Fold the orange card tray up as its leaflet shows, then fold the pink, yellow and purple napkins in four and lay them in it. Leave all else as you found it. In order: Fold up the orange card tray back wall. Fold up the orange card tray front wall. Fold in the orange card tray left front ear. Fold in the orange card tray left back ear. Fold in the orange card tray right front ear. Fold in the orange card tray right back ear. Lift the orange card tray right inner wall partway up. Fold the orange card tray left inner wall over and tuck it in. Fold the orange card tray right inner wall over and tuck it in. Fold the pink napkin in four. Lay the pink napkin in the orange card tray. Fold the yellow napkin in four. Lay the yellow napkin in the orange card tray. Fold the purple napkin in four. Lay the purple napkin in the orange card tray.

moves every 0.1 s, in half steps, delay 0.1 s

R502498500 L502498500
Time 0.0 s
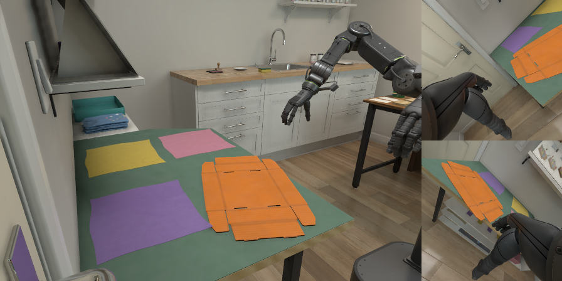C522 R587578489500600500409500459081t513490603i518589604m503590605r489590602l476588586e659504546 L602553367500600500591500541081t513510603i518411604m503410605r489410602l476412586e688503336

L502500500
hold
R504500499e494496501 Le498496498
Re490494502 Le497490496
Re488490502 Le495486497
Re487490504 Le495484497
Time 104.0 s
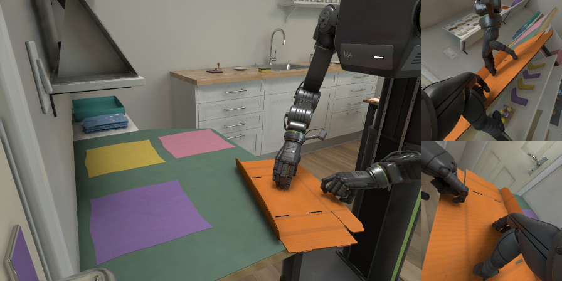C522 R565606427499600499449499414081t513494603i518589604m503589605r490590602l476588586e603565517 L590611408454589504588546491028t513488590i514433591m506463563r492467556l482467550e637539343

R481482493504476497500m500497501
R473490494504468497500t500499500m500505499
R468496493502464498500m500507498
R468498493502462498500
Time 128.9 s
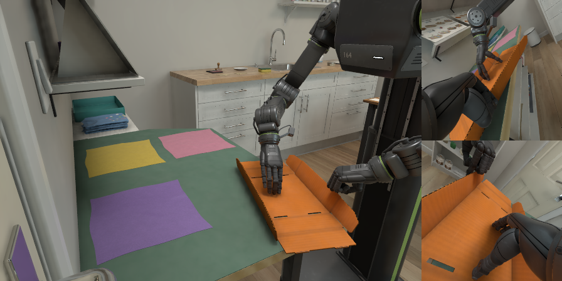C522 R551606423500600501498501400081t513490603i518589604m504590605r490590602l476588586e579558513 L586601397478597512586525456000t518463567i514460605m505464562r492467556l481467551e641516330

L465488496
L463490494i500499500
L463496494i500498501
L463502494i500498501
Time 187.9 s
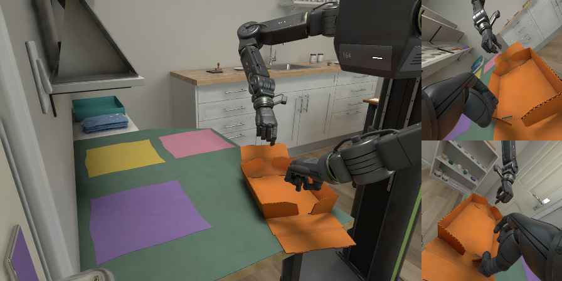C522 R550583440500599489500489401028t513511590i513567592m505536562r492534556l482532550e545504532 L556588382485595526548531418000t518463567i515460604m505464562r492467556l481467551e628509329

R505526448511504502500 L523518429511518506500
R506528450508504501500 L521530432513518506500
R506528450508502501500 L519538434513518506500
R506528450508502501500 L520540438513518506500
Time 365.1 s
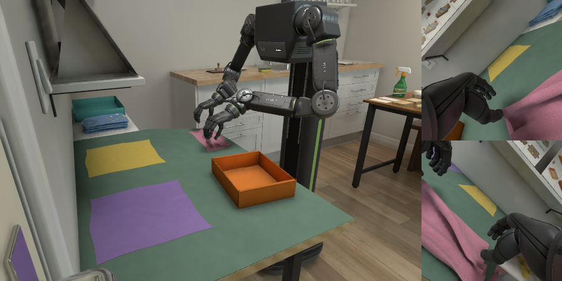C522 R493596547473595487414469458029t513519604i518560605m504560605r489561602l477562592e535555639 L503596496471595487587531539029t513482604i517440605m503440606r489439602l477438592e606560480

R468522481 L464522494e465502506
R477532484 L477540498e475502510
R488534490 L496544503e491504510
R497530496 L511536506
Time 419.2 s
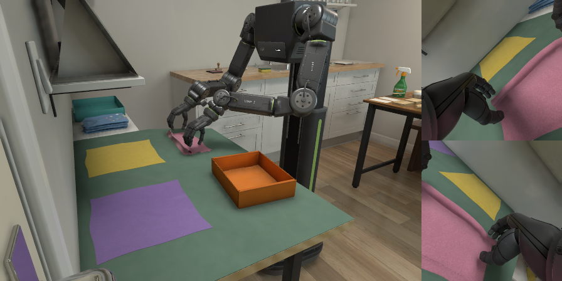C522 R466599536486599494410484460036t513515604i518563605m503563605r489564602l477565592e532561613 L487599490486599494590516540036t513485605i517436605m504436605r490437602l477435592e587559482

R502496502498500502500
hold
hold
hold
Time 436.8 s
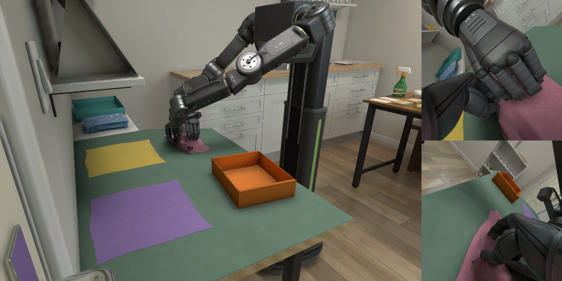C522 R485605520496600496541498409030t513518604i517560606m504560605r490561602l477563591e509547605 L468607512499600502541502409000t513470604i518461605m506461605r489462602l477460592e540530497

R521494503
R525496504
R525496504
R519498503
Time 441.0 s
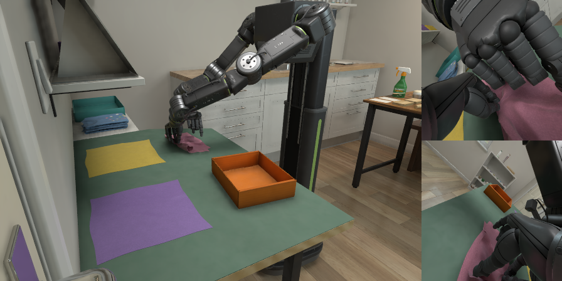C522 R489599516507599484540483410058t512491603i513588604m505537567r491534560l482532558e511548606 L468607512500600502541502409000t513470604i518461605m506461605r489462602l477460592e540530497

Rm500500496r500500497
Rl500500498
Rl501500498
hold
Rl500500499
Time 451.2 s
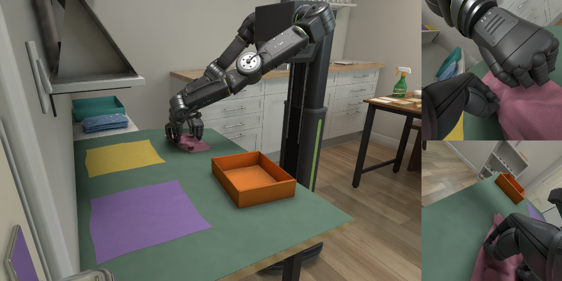C522 R490607520501600500541499409000t513530603i515541604m505536556r491533551l482533546e510548604 L468607512499600502541502409000t513470604i518461605m506461605r489462602l477460592e540530497

Ri506474484r500501498l500500498
R502504502t504529486i506474483r500501498l500501498
Ri506473483m500501499
R502504502m500501499r500501498
Rl500501499
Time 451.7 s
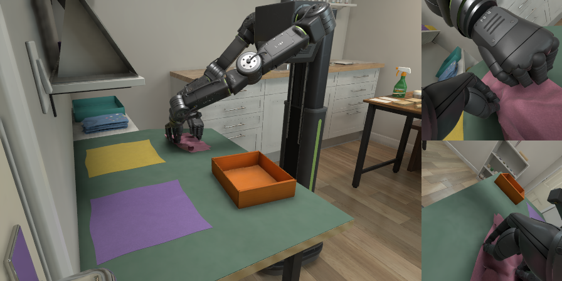C522 R490607519500600500541499409000t513529603i515540604m505536554r492534549l482534544e510548604 L468607512499600502541502409000t513470604i518461605m506461605r489462602l477460592e540530497

Rt504531485i506473482m500501499r500501499
R502504502r500501499
Rl500501500
hold
R502502500i506472482
hold
R502504500i506472481
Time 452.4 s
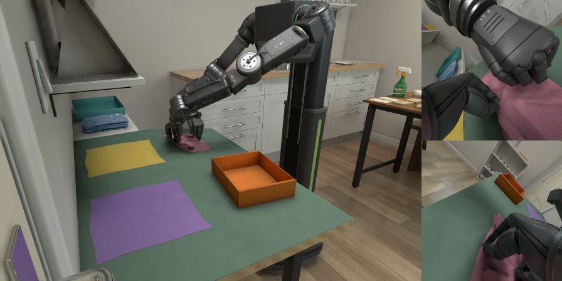C522 R490607519501600500541499409000t513529604i515539604m505538553r492536547l481535543e510548604 L468607512499600502541502409000t513470604i518461605m506461605r489462602l477460592e540530497

Rt504534484i507471480
Rt504534483
hold
Rt504534483
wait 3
R502496502 L504490499
R502488502 L504484499
R502482500 L506478501
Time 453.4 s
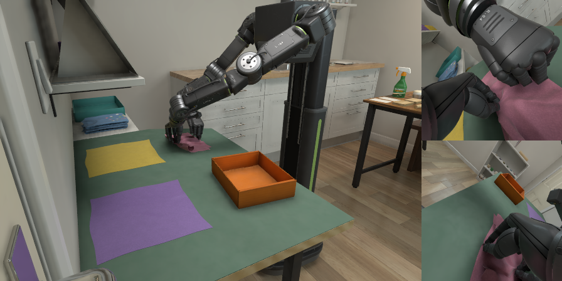C522 R490606520501600500541500409000t513529605i515539604m505538553r492536547l481535543e510548604 L468606512500600502541502409000t513470604i518461605m506460605r489462602l477460592e541530496

R502476500t506532483 L508476501
R502468502 L509468503e516504465
R502460502 L509462503e514500463
R502456500 L506456501
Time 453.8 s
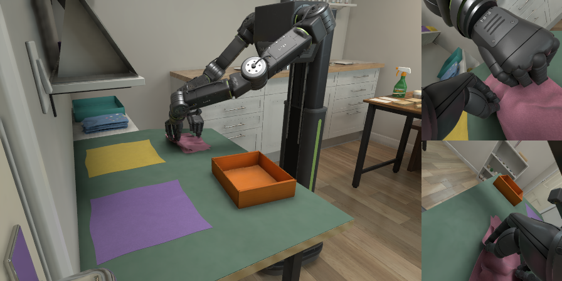C522 R490603519501600500541500409000t510532604i515537603m505538553r492536547l481535543e510547606 L468603512499600501541501409000t513470604i518461605m506460605r489462602l477460592e545534490

R502456500 L506456501
R502456500 L506456501
R502456502 L506454501
R502454502 L506452501
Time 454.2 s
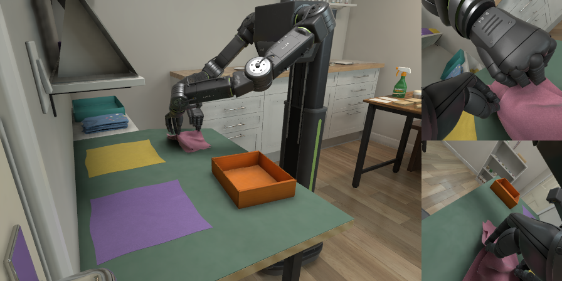C522 R490596519500600500541500409000t509533604i515537603m505538553r492536547l481535543e508545607 L469595512499600501541502409000t513470604i518461605m506460605r489462602l477460592e547534484

R504450501 L506450501
R504448501 L504448501
R504448501 L504446501
R504448501 L504446501
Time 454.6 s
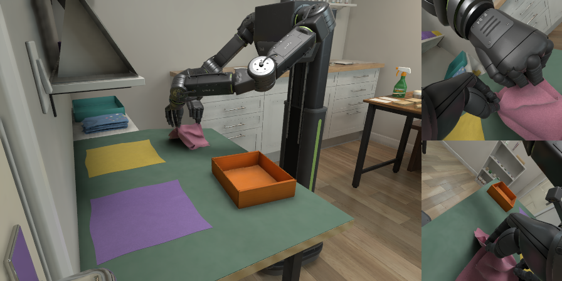C522 R490587520500600500541499409000t509532604i515537603m505538553r492536547l481535543e506543609 L469587513499600501541502409000t513470604i518461605m506460605r489462602l477460592e549533479

R504448501e478476504 L506448501
R504446501e471468507 L506448501
R505448503e471466507 L506446501
R505448503e473464507 L504446501
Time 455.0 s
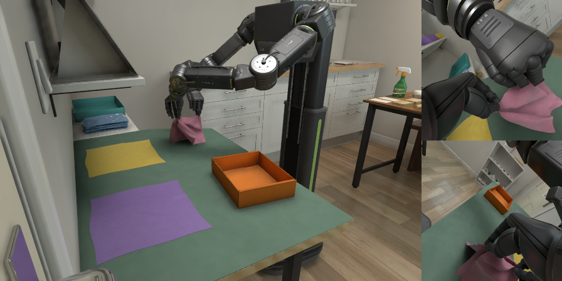C522 R491578520500600500541499409000t509532604i515537603m505538553r492536547l481535543e502540610 L470578513499600502541502409000t513470604i518461605m506460605r489462602l477460592e550531476

R506450501e474462504 L505450503
R504464501e480472503 L505466503
L504482501
hold
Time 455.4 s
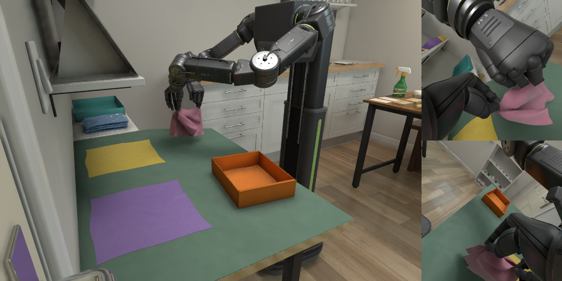C522 R491570520500600500541500409000t509532604i515537603m505538553r492536547l481535543e498534612 L470570513499600502541502409000t513470604i518461605m506460605r489462602l477460592e550528473

hold
L502498500
hold
hold
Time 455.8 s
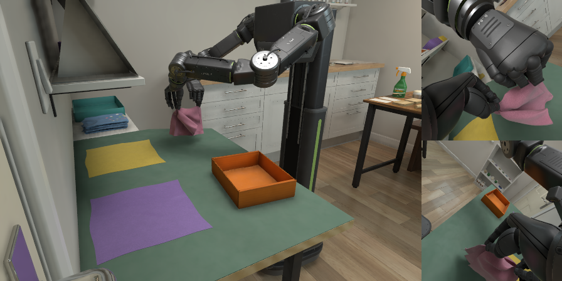C522 R491570520501600500541499409000t509532604i515537603m505538553r492536547l481535543e498533612 L470569513499600502541502409000t513470604i518461605m506460605r489462602l477460592e549528473

hold
hold
L502500500
hold
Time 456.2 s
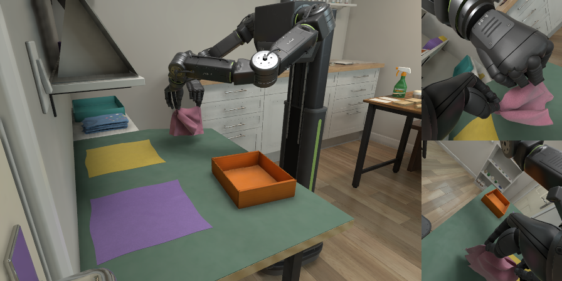C522 R491570520501600500541499409000t509532604i515536603m505538553r492536547l481535543e498533612 L470569513499600502541502409000t513470604i518461605m506460605r489462602l477460592e549528473

hold
hold
L502498502
hold
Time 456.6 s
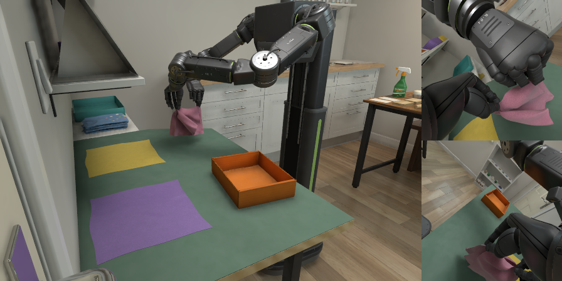C522 R491570520501600500541499409000t509532604i515536603m505538553r492536547l481535543e498533612 L470569513499600502541502409000t513470604i518461605m506460605r489462602l477460592e549528473

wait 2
R502496502
R509486503 L507486503e496484490
R515474506e489482508 L509474505e497476482
R520466509e484472511 L511466504e499474480
R522464510e484472513 L513464506
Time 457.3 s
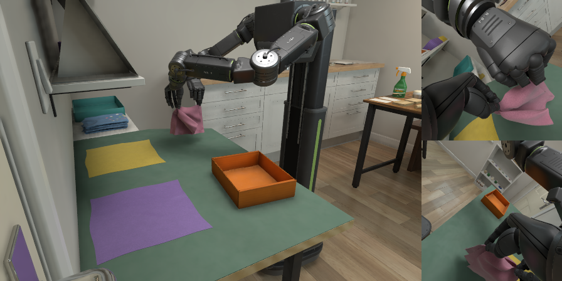C522 R492568520501600500541499409000t509532604i515536603m505538553r492536547l481535543e497532612 L470568513499600502541502409000t513470604i518461605m506460605r489462602l477460592e549526472

R522462510 L515464504
R522464510 L513462506e499480484
R522462508 L513462506e499474482
R520466509e489480506 L511464504e497474484
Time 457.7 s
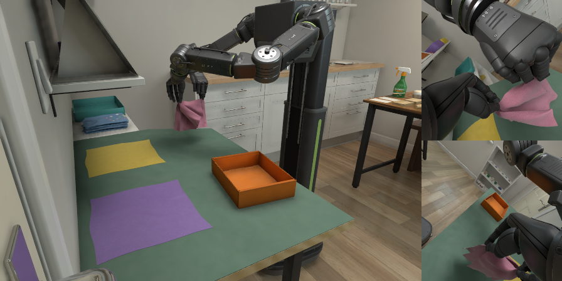C522 R496561522500600500541499409000t509532604i515536603m505538553r492536547l481535543e495528615 L472562514499600502541502409000t513470604i518461605m506460605r489462602l477460592e550523468

R515476508e491480506 L509474503
R509488505
hold
hold
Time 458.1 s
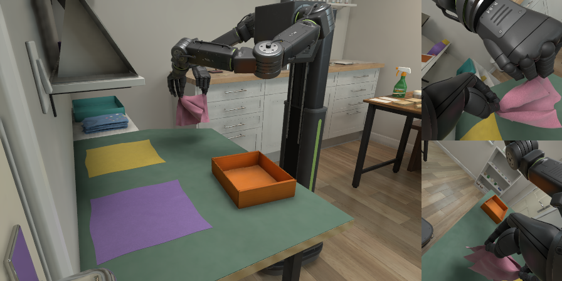C522 R498557523500600500541499409000t509532604i515536603m505538553r492536547l481535543e493525616 L473557515499600502541502409000t513470604i518461605m506460605r489462602l477460592e550520466

hold
hold
Ri506473480 L504498501
hold
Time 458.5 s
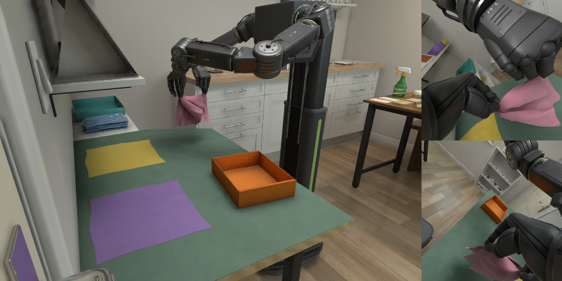C522 R498557523501600500541499409000t509532604i515536603m505538553r492536547l481535543e493525616 L473557515499600502541502409000t513470604i518461605m506460605r489462602l477460592e550520466

hold
hold
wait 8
B500501500
B499506499
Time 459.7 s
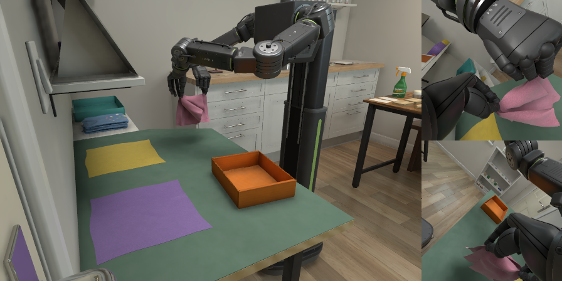C522 R498557523501600500541499409000t509532604i515536603m505538553r492536547l481535543e493525616 L473557515499600502541502409000t513470604i518461605m506460605r489462602l477460592e550520466

B499513498
B498522497
B497530497
B496538496
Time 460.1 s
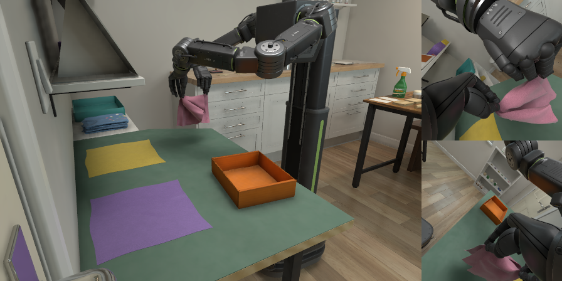C522 R500557520501600499540499409000t509532604i515536603m505538553r492536547l481535543e496525612 L475557512500600501540501409000t513470604i518461605m506460605r489462602l477460592e552520462

B496544495
B496550494
B495555494
B494560493
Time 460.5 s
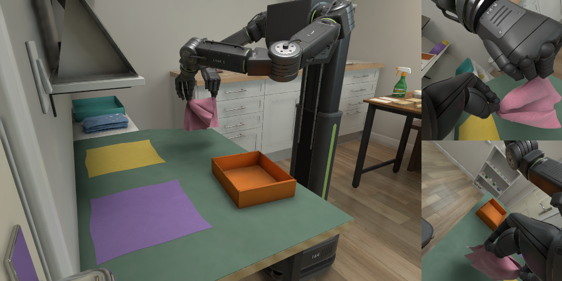C522 R509557505501600500539499408000t509532604i515536603m505538553r492536547l481535543e506525597 L484557497500600502539502408000t513470604i518461605m506460605r489462602l477460592e560520446

B494564492
B494568492
B494570492
B494570492
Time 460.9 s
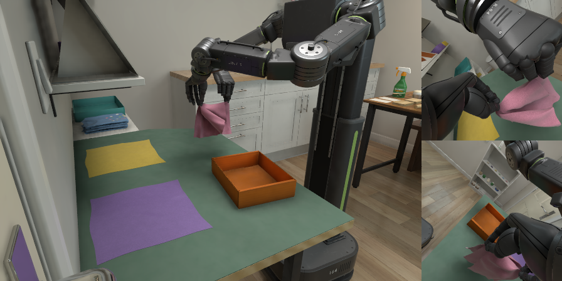C522 R521557483501600499537499407000t509532604i515536603m505538553r492536547l481535543e520525576 L496557475500600502537502407000t513470604i518461605m506460605r489462602l477460592e570520423

B494570492
B494569492
B494567492
B494564492
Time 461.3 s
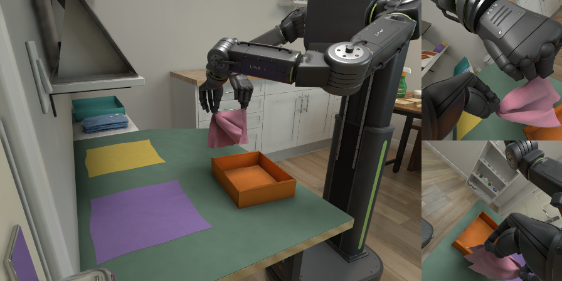C522 R533557458501600500535499406000t509532604i515536603m505538553r492536547l481535543e535525551 L508557451500600502535502406000t513470604i518461605m506460605r489462602l477460592e581520398

R502498502t509522488i504485488 B494561493
Rt507512493i501494495 B495556494
Rt507511495 B496550494
Ri502493494 B502479502
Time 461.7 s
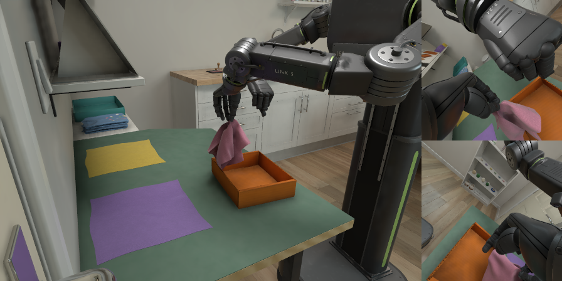C522 R544557436500600500533500406000t509550596i518521594m505539552r492536547l481535543e548525530 L519557430499600502533502406000t513470604i518461605m506460605r489462602l477460592e591520375

Rt505509495i501495496
hold
hold
Rt504509494i502496496
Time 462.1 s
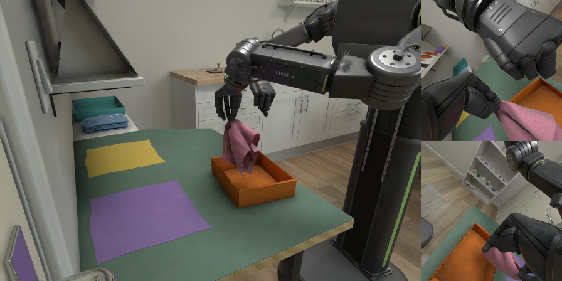C522 R542557444501600499533498406000t511551596i518521594m505540553r492536547l481535543e547525538 L517557438500600501533501405000t513470604i518461605m506460605r489462602l477460592e588519382

hold
Rt503508494i502497497
Rt503507495i502498499
hold
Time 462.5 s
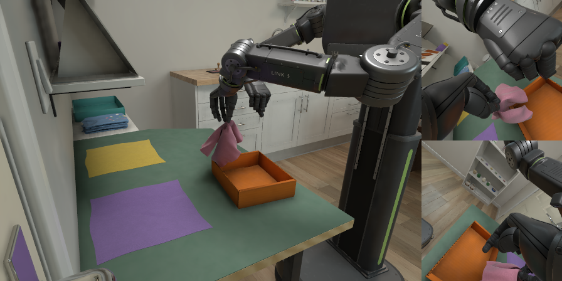C522 R542557437501600501534501406000t511551595i519520593m505540553r492536547l481535543e544525532 L516557430499600503534503406000t513470604i518461605m506460605r489462602l477460592e590520378

Rt502506495
R494502503i503498498 L496502503 B501500501
hold
Rt502505496i504498498 L506500485
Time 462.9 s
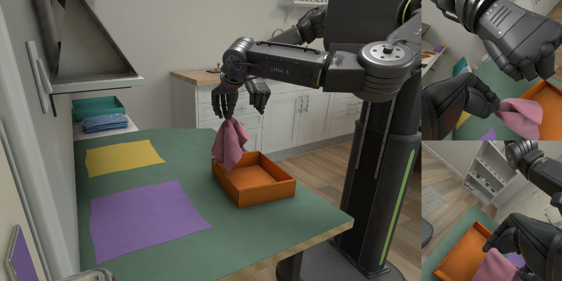C522 R542557442501600499533499406000t511552594i518521594m505540553r492536547l481535543e545525534 L516557436500600501533501406000t513470604i518461605m506460605r489462602l477460592e589520379

Rt501504497
R505496507i504500500
Rt500501499i503503502m500500499r500501499l500500499
Rt499494503i499508506m500501498r500501498l500501498
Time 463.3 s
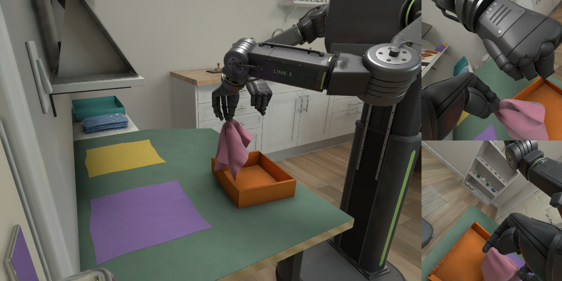C522 R542557439500600500534500406000t511551593i519520593m505539553r492536547l481535543e544525533 L517557433499600502534502406000t513470604i518461605m506460605r489462602l477460592e589520379

Rt498474509i499525513m500498510r500498509l501497507
Rt499473508i500524512m500497510l501497508
Rt500477506
Rt502485503
